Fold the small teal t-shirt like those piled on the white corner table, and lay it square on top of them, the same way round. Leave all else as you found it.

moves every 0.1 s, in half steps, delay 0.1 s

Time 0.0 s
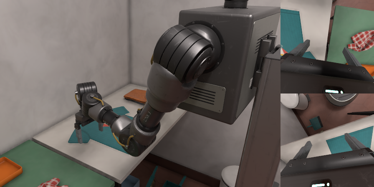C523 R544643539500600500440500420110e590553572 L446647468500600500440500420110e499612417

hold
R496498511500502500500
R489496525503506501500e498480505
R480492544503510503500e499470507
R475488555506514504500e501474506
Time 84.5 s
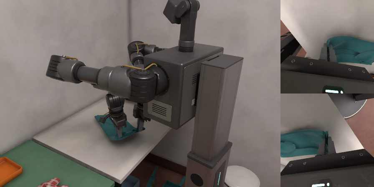C523 R499669519488599500549506413007e496576571 L474669504506599511451493587004e416574485

R487454525 L486452526
R485456529 L485454529
R482454532 L482456532
R479456536 L481456535
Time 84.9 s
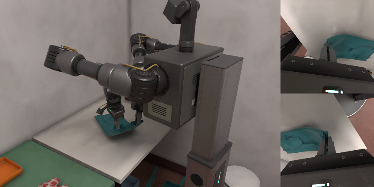C523 R497660524488599500549505413007e498567577 L471660509507599510451494587004e417563484

R479456540 L479456540
R478460543 L478458543
R475462546499500498500 L475462546
R473466547 L473466547497498499500
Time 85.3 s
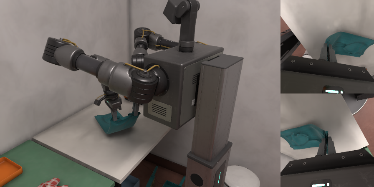C523 R493652531488599500549505413007e503560586 L467652517507599510451495587004e417555481

R470468551 L470468551
R470472555 L469472553e509474505
R468476556498500501500 L468476556
R469480558 L468480556
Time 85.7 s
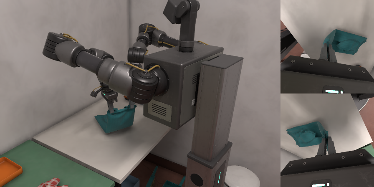C523 R487646541489599499549504413007e509555595 L461646526507599509451496587004e418550481

R467484559 L468484561
R467488559 L468488561500500500500
R467494559e527494530 L465494560
R467500559499500498500e523498527 L467498559
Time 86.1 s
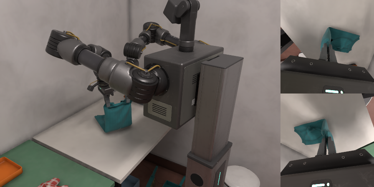C523 R481644551489599498549504413007e515554602 L456644536507599508451496587004e420548484

R468504561e523500527 L467504559500500500500
R467508559 L469508558
R469512558 L468512556
R469516553 L469516553500500500500
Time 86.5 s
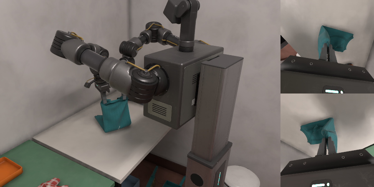C523 R475644562490599497549503413007e519554607 L450644547508599508451497587004e423549490

R471520553 L468520552
R472524550500500500500 L472524550
R473526547 L473526547498500501500e523520542
R476528544498500501500 L476530544e525518541
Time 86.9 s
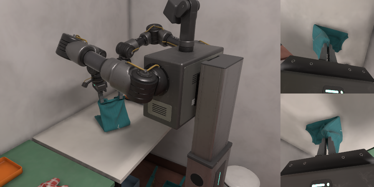C523 R469648573490599497549502413007e521558610 L443648558508599508451497587004e426553496

R477530541 L478532543e524522539
R480532538 L480534538
R481534535500500500500 L481534535
R482536532 L481534531500500500500
